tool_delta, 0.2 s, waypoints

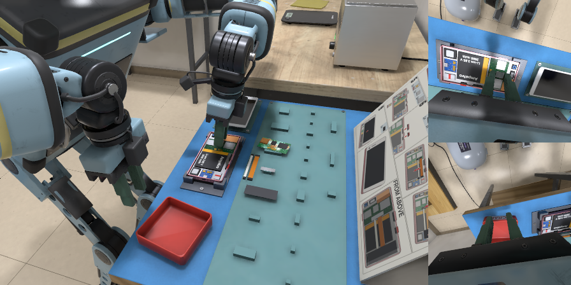R -157 399 386, 9 100 -3, 31 0 95, 29. L -2 433 584, -12 99 4, 31 0 95, 20. Base. Camera 468, -2 61 79, 100 4 0

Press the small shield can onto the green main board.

R500500500500500500501 L506498501500496500489
